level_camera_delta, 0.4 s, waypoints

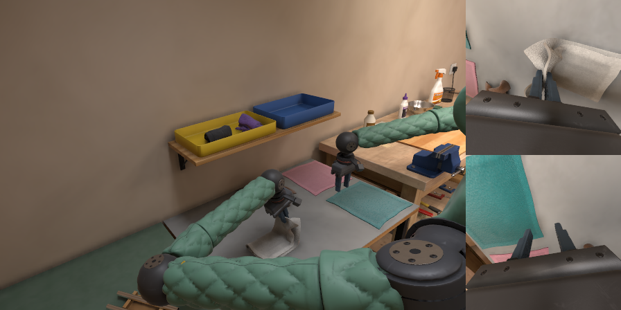R 428 724 1130, -1 100 0, -82 0 -57, 46. L 155 753 968, 26 95 20, -75 33 -57, 7. Camera 856, -3 43 90, 100 6 0

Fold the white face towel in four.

R500499501500500500500 L482492486508500489499
